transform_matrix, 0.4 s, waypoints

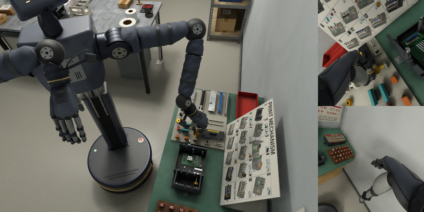R 435 74 476, 0 0 -100, 100 0 0, 96, tips 15 -12 123, 21 106 124, 4 106 125, -13 107 122, -28 104 102. L 308 519 39, -6 -12 -99, -45 -88 14, 0, tips 15 -36 124, 16 -56 125, 6 -44 71, -10 -40 63, -21 -39 57. Base. Camera 861 269 1020, -61 7 -79, 22 97 -8
right matrix: 0.000 1.000 -0.001 0.435 1.000 0.000 -0.001 0.074 -0.001 -0.001 -1.000 0.476; gripper: 0.096; thumb: 0.015 -0.012 0.123; index: 0.021 0.106 0.124; middle: 0.004 0.106 0.125; ring: -0.013 0.107 0.122; little: -0.028 0.104 0.102
left matrix: 0.892 -0.449 -0.060 0.308 -0.453 -0.883 -0.125 0.519 0.003 0.138 -0.990 0.039; gripper: 0.000; thumb: 0.015 -0.036 0.124; index: 0.016 -0.056 0.125; middle: 0.006 -0.044 0.071; ring: -0.010 -0.040 0.063; little: -0.021 -0.039 0.057
base: 0.000 0.000 0.000

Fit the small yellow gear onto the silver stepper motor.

right matrix: 0.000 1.000 0.000 0.435 1.000 0.000 0.000 0.074 0.000 0.000 -1.000 0.476
left matrix: 0.889 -0.453 -0.065 0.314 -0.458 -0.881 -0.120 0.516 -0.003 0.137 -0.991 0.068; thumb: 0.017 -0.052 0.119; index: 0.019 -0.040 0.119; middle: 0.006 -0.044 0.066; ring: -0.010 -0.040 0.058; little: -0.021 -0.040 0.053
